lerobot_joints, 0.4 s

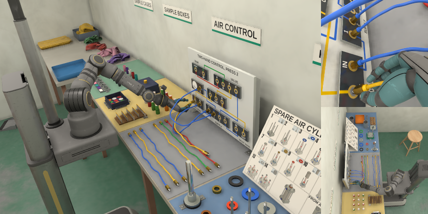R joints -60 72 -51 106 51 -16 146, 611 22 86, 99 7 -8, 0 -76 -65, 15, tips 13 25 104, 18 54 105, 3 52 105. Torso joints 582. Base. Camera -82 -1285 881, 33 81 -48, 89 -44 -12
{"j1.pos": -60.0, "j2.pos": 72.3, "j3.pos": -51.1, "j4.pos": 105.6, "j5.pos": 50.6, "j6.pos": -15.9, "j7.pos": 146.1, "grip.pos": 19, "thumb_x.pos": 12.7, "thumb_y.pos": 25.2, "thumb_z.pos": 104.4, "index_x.pos": 17.7, "index_y.pos": 54.1, "index_z.pos": 105.4, "middle_x.pos": 3.5, "middle_y.pos": 51.8, "middle_z.pos": 104.6, "t1.pos": 581.6, "forward.pos": 0.0, "left.pos": 0.0, "turn_left.pos": 0.0}

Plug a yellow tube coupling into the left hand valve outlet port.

{"j1.pos": -59.4, "j2.pos": 72.1, "j3.pos": -50.7, "j4.pos": 105.6, "j5.pos": 50.1, "j6.pos": -16.4, "j7.pos": 146.2, "grip.pos": 17, "thumb_x.pos": 12.6, "thumb_y.pos": 27.3, "thumb_z.pos": 104.5, "index_x.pos": 17.7, "index_y.pos": 51.4, "index_z.pos": 105.1, "middle_x.pos": 3.5, "middle_y.pos": 50.8, "middle_z.pos": 105.5, "t1.pos": 581.6, "forward.pos": 0.1, "left.pos": 0.1, "turn_left.pos": 0.0}
